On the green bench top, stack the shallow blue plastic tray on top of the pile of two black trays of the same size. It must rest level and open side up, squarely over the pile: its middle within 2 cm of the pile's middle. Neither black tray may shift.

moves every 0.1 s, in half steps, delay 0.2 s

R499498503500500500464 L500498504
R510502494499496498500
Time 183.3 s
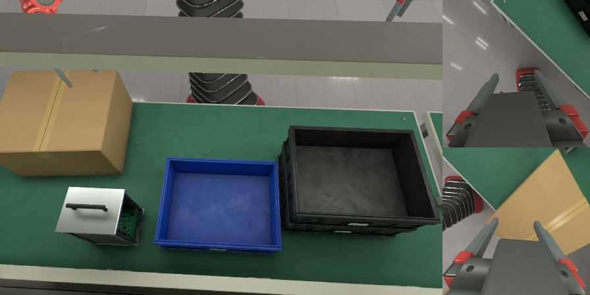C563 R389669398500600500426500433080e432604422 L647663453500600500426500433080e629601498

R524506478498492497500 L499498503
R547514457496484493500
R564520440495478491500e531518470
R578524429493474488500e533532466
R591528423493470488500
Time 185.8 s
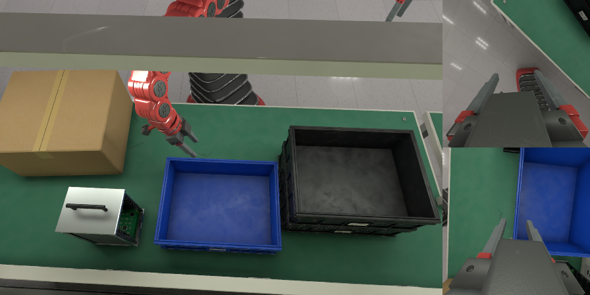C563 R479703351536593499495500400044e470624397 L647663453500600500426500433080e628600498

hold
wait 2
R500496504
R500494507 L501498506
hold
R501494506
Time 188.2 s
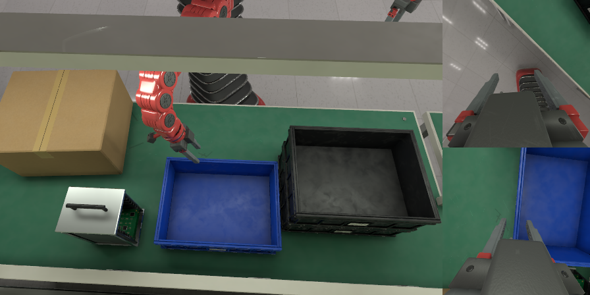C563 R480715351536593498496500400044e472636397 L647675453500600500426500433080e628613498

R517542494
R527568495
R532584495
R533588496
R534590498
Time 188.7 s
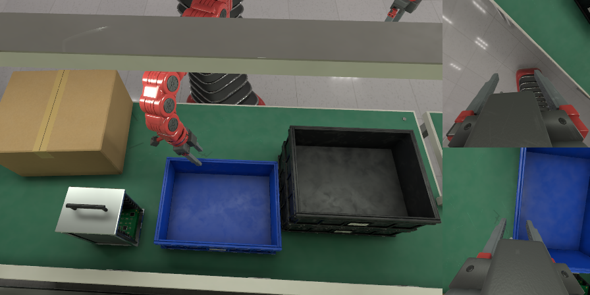C563 R483723351536593499496501400044e473644396 L647675453500600500426500433080e628613498

R531578500 L500498504
R526564500
R522546501499500498500
R513530499
R507516500
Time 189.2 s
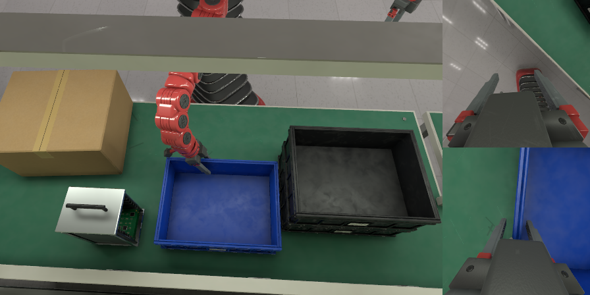C563 R489741350536593499496501400044e474659396 L647675453500600500426500433080e628613498

hold
R499496503
R500494504498500501460
R500494504500500500460
R500496504500500500460
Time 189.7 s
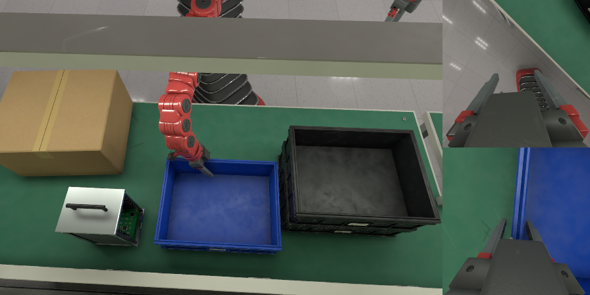C563 R491744350536593499496500400044e473661396 L648676454500600500426500433080e629613498

R498496504500502500471
hold
hold
hold
hold
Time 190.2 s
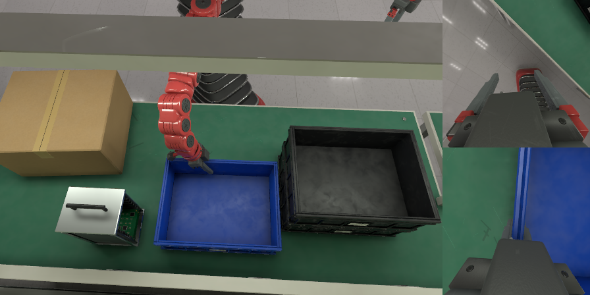C563 R490744349536593498495500400014e472661396 L647675454500600500426500433080e628613498

hold
R504492502496498500500e524496502
R504484500490498499500e536494509
R505476497485496498500
R502460492481496500500
R499436491479496501500 L500496507
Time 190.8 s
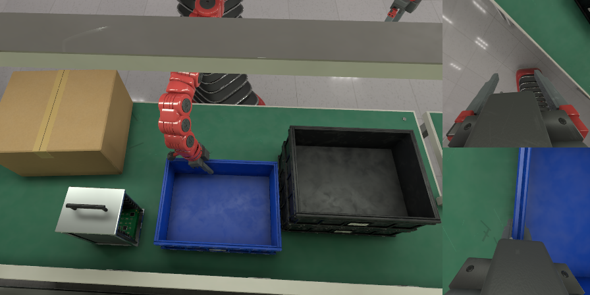C563 R491744349537593497495498400014e476661398 L647676453500600500426500433080e628613498

R499412491
R501388495e522446513 L501498506
R502382496489498497500e515440512
R502390496e511438514
R502416499e511446507 L499498505
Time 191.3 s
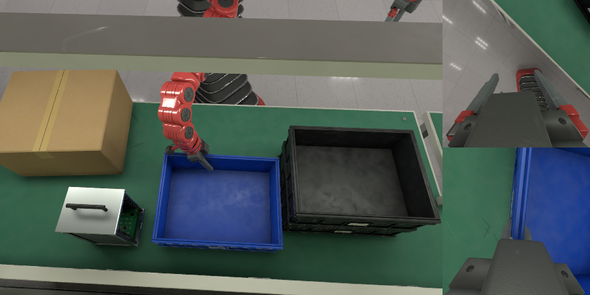C563 R491730348536593492497493400015e481652400 L648675453500600500426500433080e629613499

R499440498
hold
L500498504
hold
hold
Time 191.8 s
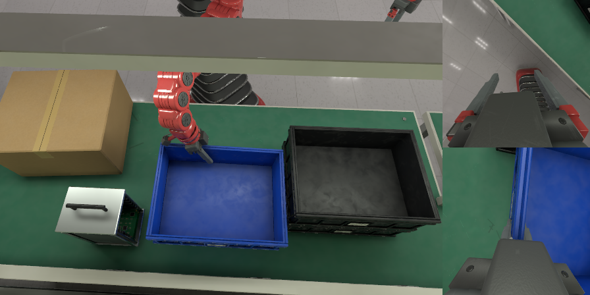C563 R491716348537593491498492400015e482645401 L647676453500600500426500433080e628613499

hold
hold
R501490497
hold
hold
hold
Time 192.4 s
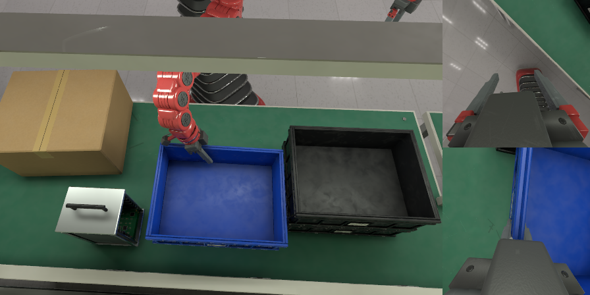C563 R491716348536593492498492400015e482645400 L647676453500600500426500433080e629613499

hold
R500470500491500496500
R500450500487500494500
R499420498486500492500e503444512 Le500498496
R502398499485500491500e504432514 Le500498496
R504376500488500491500e502422511 Le500498496
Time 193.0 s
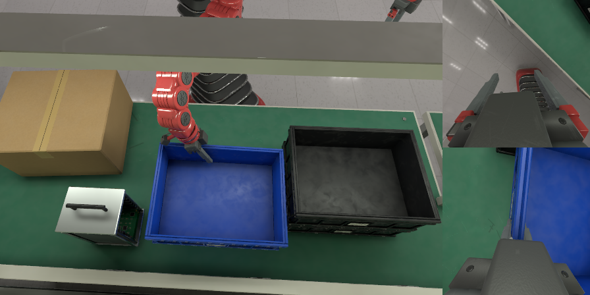C563 R491713348538592491497491400015e481641401 L647676453500600500426500433080e629613499

R504364500486500492500e502430515 Le498498497
R511358498e509430515
R522362501e515434512 Le500494493
R553380505e538442512
R580408508e560462517 Le501498497
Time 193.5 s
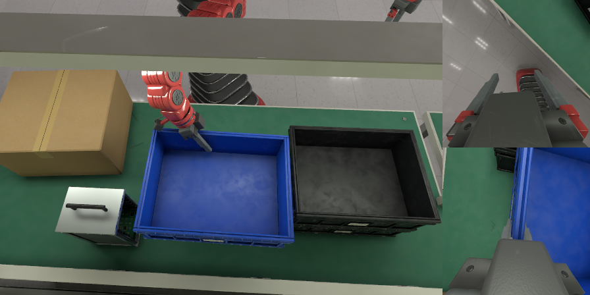C563 R492688348541591488496488401015e482625402 L647676453500600500426500433080e628612499

R611442512e586486522 Le500496496
R629470515e598506522 Le498496497
R499486498495502499500
hold
R514468454469502491500
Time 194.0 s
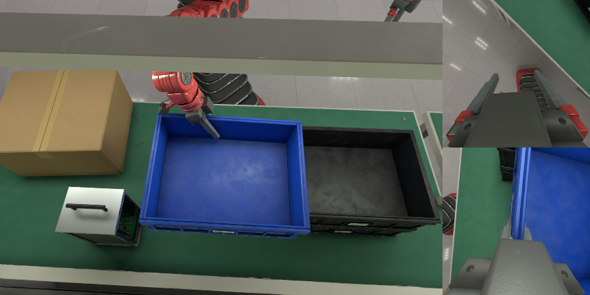C563 R497678353539592495497495400015e485620402 L647675455500600500426500433080e628612499

R511468465
L497492511
R493478511 L498492520
R487482510490500499500 L499494517
R482482502484500496500 L501496513
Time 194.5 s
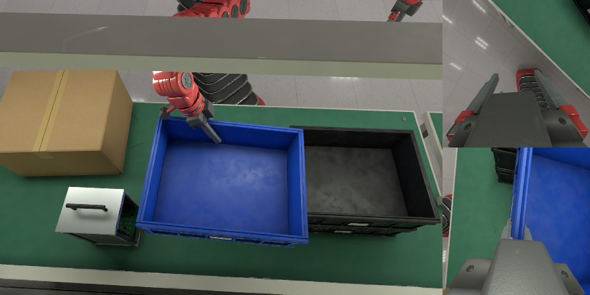C563 R498678348541591490496491400015e486620402 L648676452500600501426500433080e628612499

R475484497479500492500
R468486494475500490500
R476492487473500486500
R485494479473500486500
R495492480473500486500
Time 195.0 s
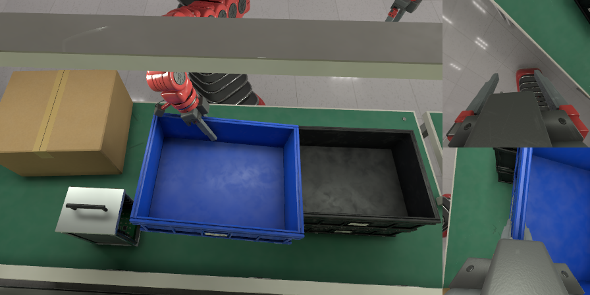C563 R494677349544588485496485401015e481621404 L647675454500600500426500433080e628612499

R499490487475498490500e491524520
R498488492476498491500e492530521 Le502500496
R499488498481500493500e496526516
R499488498484500496500
hold
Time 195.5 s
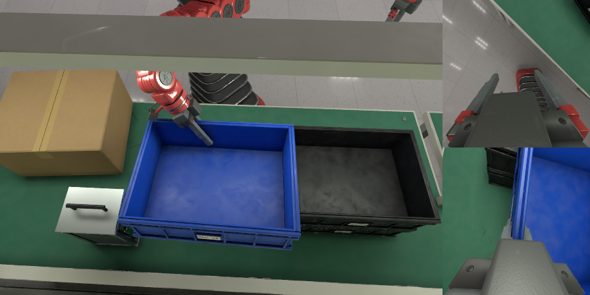C563 R493678345552582474494473404016e478625407 L648676453500600500426500433080e629612499

hold
R501490502492498498500
hold
hold
hold
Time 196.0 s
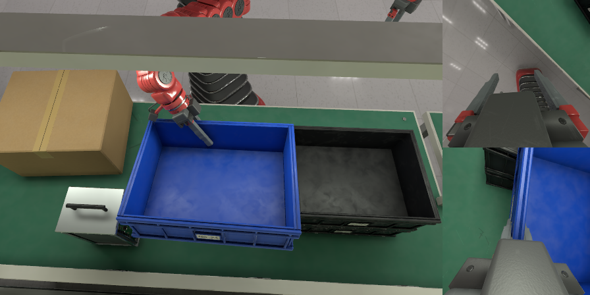C563 R493678344552581473494471404016e478626408 L648676453500600500426500433080e628612499

R513488502
R531488500
R554488500
R571490501e540540508
R591490503495498499500e540562508
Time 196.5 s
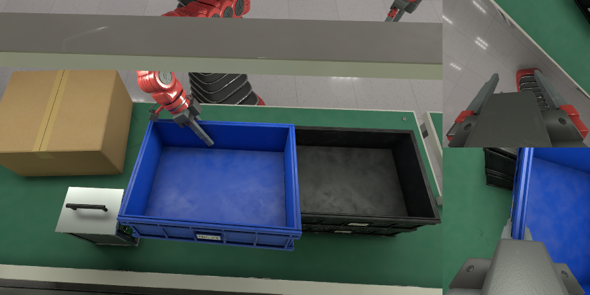C563 R494678344553580472494471404016e479626408 L647676453500600500426500433080e628612499

R610494508498496501500e543566502
R624492507e549554500
R631492507493494497500e548550501
R634492512495494496500e544548499
R633490515e545542493
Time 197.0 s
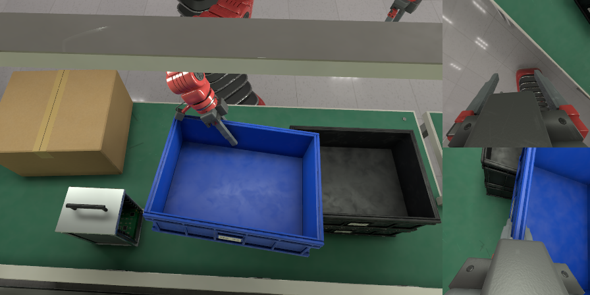C563 R516678345551582474494473404017e491637409 L647676453500600500426500433080e628612499

R635490518495496496500e557530498
R635490518493496497500
R633492522495496499500
R633490522495496499500
R634488524
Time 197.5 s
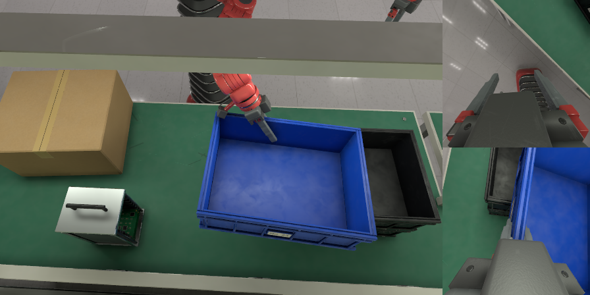C563 R545678349552583478495477403017e505642409 L648676453500600500426500433080e628612499

R633490526493496497500
R633490529493496497500
R633492534
R624492534493496497500
R611492533
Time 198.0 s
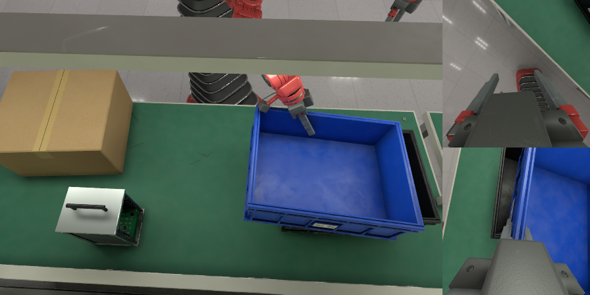C563 R574678355552583481497479402017e525642411 L648676453500600500426500433080e628612499

R593492530495496499500
R575490522
R555488518
R537486510
R519488507
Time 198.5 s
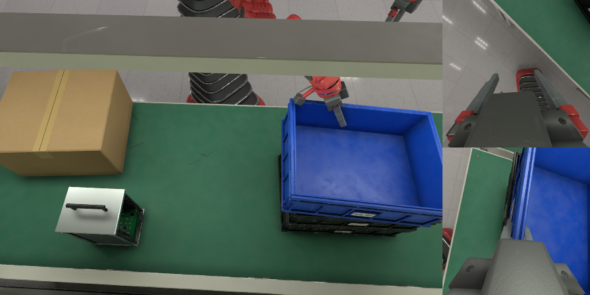C563 R596679362552584484499482402017e539641414 L648676453500600500426500433080e628612499

R507490503
hold
R497490499489502497500
R496490500487500498500
R497490502487500498500
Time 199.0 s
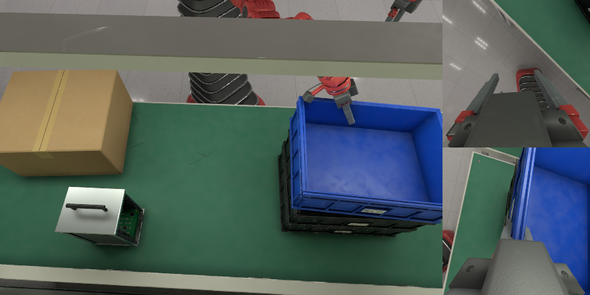C563 R600678363552584483499481402017e541641415 L648676453500600500426500433080e628612499

hold
R498492501
R497492499489500497500
hold
R498490501
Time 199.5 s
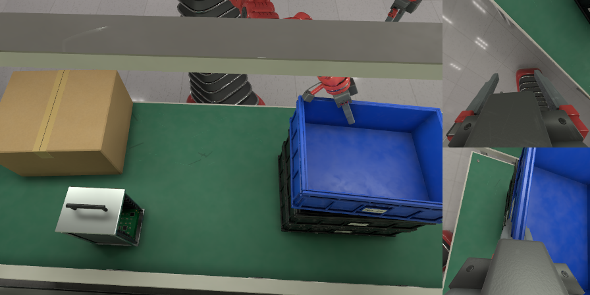C563 R600678363553583482498480402017e541642415 L648676453500600500426500433080e628612499

R498488501492498498500
R501488502492496498500
R503488501492492498500
R502492499491494496500
R501496497493496497500
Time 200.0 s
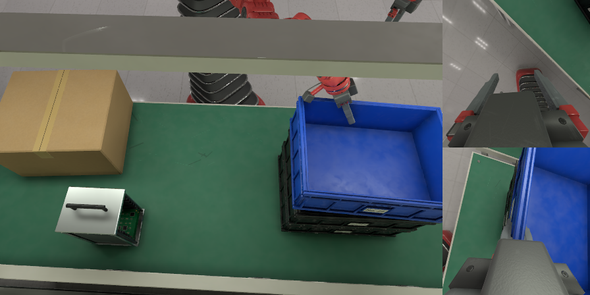C563 R600678363554583483500480402017e541642414 L648676453500600500426500433080e628612499

R500500496492498495500
R499502498496500498500
R500502500498500497500
R499504503501502497500
R500502504501502497500
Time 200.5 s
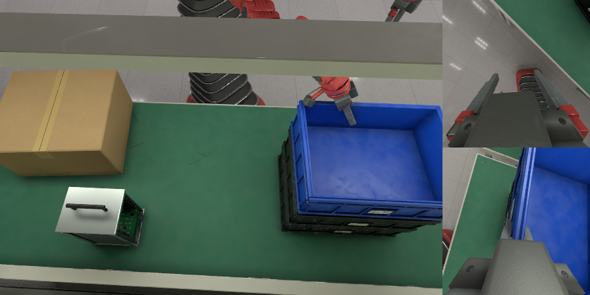C563 R601680363555583487504482402017e541641413 L648676453500600500426500433080e628612499

R500502507502502499500
R499498510504502500500
hold
R499496505
hold
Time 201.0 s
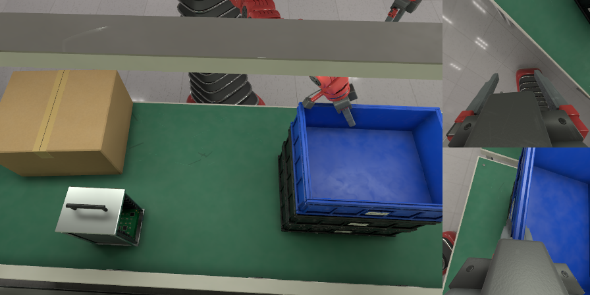C563 R601681363556582489501486401016e541641412 L648676454500600500426500433080e628612499

hold
hold
R500498504505496501532
hold
hold
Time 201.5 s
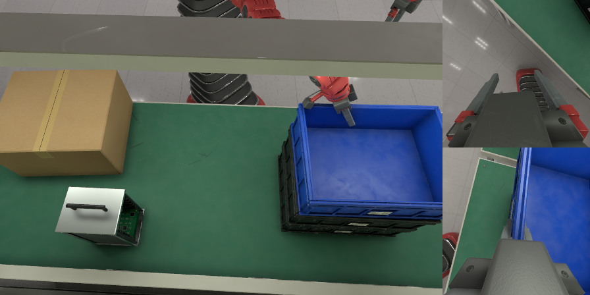C563 R601681364556582490500488401016e541640412 L648676453500600500426500433080e628612499

hold
hold
R497498502500500500500
R501488502501500497500
R512474500500500493500
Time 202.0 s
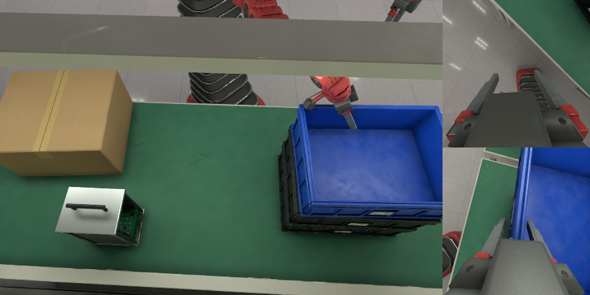C563 R602681364555583493502490400048e542638411 L648676454500600500426500433080e628612499

R528454499498500482500
R546436498499498472500e504472495
R556426499500498462500e502472499
R562418497500496458500e501474495
R558420502499496456500
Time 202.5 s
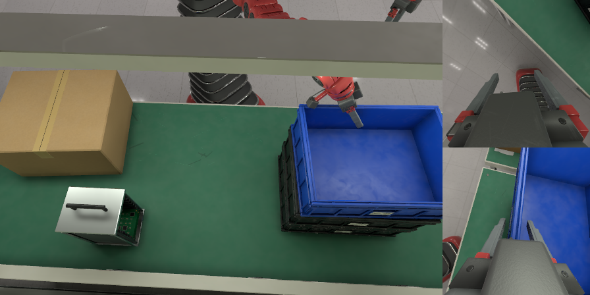C563 R607674363564577494502490400048e542634411 L648676454500600500426500433080e628612499

R555422509498496459500
R541436524500498462500
R527448544500498469500
R514464557499500479500
R503478562
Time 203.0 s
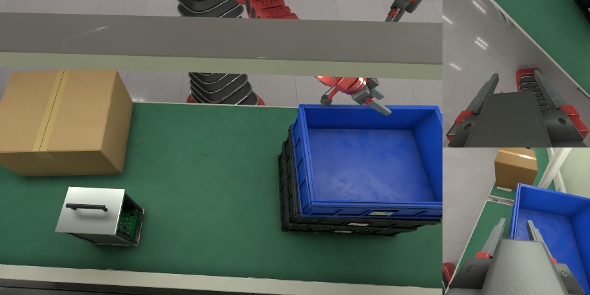C563 R618660365582557497502491400048e542633411 L648676454500600500426500433080e628613499

R498488555e487534529
R496496543e486530511
R496500528
hold
L498498501
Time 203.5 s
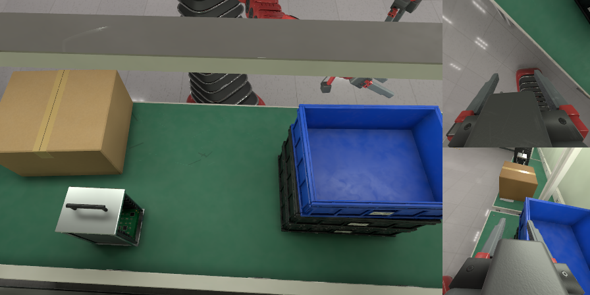C563 R619655376587549496501490400048e538642419 L648675454500600500426500433080e628612499

hold
hold
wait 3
R494498501
R494500501
hold
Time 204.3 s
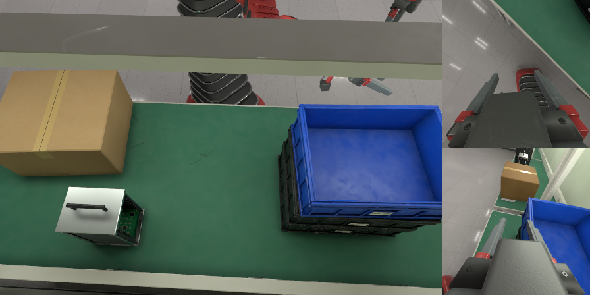C563 R619655377587549497501491400048e538643419 L648676454500600500426500433080e628612499

hold
hold
hold
hold
hold
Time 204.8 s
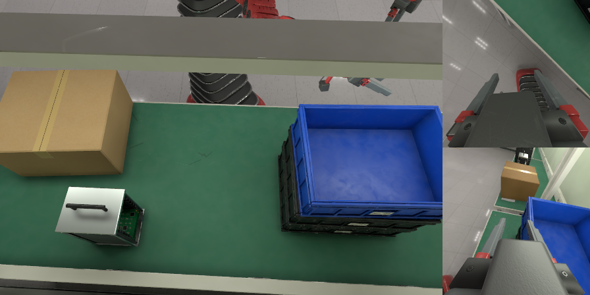C563 R618655377587549497501491400048e537643419 L648676453500600500426500433080e628612498

hold
hold
hold
hold
hold
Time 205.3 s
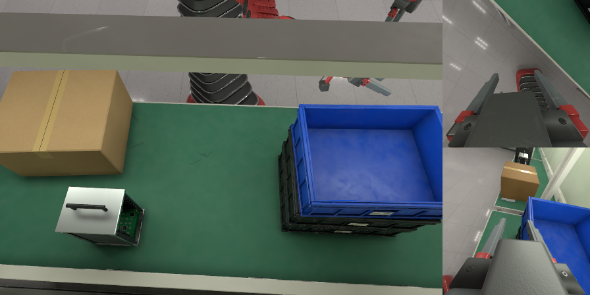C563 R618655377587549497501491400048e537643419 L648676453500600500426500433080e628612498

done
